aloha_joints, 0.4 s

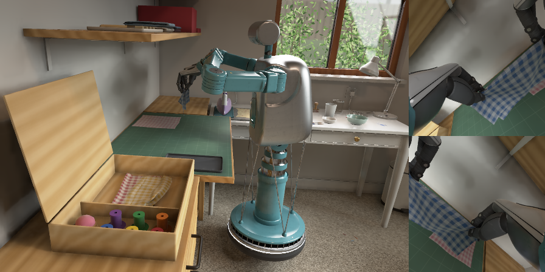R joints 111 31 -86 124 51 -94 89, 520 -79 244, 26 0 -97, 97 0 26, 0, tips 16 38 125, 25 48 125, 8 49 126. L joints 102 34 -75 126 47 -100 83, 519 99 245, 26 0 -97, -97 -1 -26, 0, tips 15 -37 125, 24 -48 125, 5 -47 126. Torso joints 236. Base. Camera 312 1636 532, 5 -94 -32, -100 -7 4
[1.772, 0.590, -1.310, 2.193, 0.814, -1.745, 1.440, 0.00, 0.015, -0.037, 0.125, 0.024, -0.048, 0.125, 0.005, -0.047, 0.126, 1.940, 0.549, -1.495, 2.162, 0.881, -1.644, 1.558, 0.00, 0.016, 0.038, 0.125, 0.025, 0.048, 0.125, 0.008, 0.049, 0.126, 0.236, 0.000, 0.000, 0.000]

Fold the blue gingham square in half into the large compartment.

[1.772, 0.589, -1.310, 2.192, 0.813, -1.745, 1.440, 0.00, 0.017, -0.057, 0.118, 0.021, -0.040, 0.122, 0.005, -0.039, 0.121, 1.940, 0.551, -1.495, 2.162, 0.881, -1.643, 1.557, 0.00, 0.017, 0.057, 0.118, 0.021, 0.039, 0.121, 0.006, 0.039, 0.121, 0.236, 0.001, 0.108, -0.002]
